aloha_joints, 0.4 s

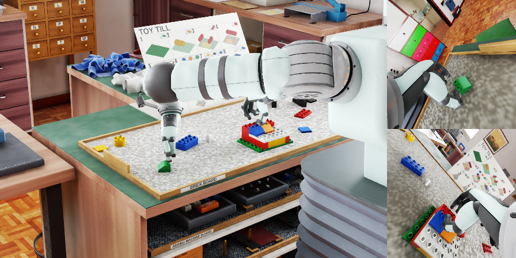R joints 62 27 -67 110 55 -112 119, 469 5 70, 12 0 -99, 99 6 12, 10, tips 15 24 90, 15 55 92, 5 36 62. L joints 70 52 -75 78 146 -142 -112, 457 302 39, -1 0 -100, 87 -49 0, 24, tips 14 -14 90, 13 -65 91, 5 -36 62. Torso joints 256. Camera -785 1135 723, 75 -55 -37, -59 -81 1
[1.228, 0.904, -1.313, 1.367, 2.547, -2.484, -1.958, 0.30, 0.014, -0.014, 0.090, 0.013, -0.065, 0.091, 0.005, -0.036, 0.062, 1.085, 0.474, -1.172, 1.922, 0.953, -1.962, 2.071, 0.12, 0.015, 0.024, 0.090, 0.015, 0.055, 0.092, 0.005, 0.036, 0.062, 0.256]

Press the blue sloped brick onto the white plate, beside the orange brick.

[1.228, 0.903, -1.312, 1.365, 2.547, -2.484, -1.959, 0.30, 0.013, -0.014, 0.090, 0.013, -0.065, 0.091, 0.005, -0.036, 0.062, 1.070, 0.476, -1.187, 1.912, 0.919, -1.933, 2.062, 0.12, 0.014, 0.023, 0.091, 0.015, 0.055, 0.092, 0.005, 0.037, 0.062, 0.256]
